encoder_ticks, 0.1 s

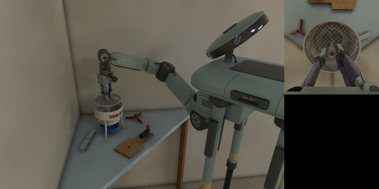R joints 19 112 -78 74 -72 107 -126, 750 204 238, 0 -1 -100, -11 99 -1, 24. Torso joints 572. Base. Camera -230 868 800, 65 -63 -43, -70 -72 -1
2262,3319,1162,2892,1229,3266,614,24,572,0,0,2048

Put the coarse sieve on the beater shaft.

2268,3307,1157,2909,1224,3254,620,0,572,0,0,2048
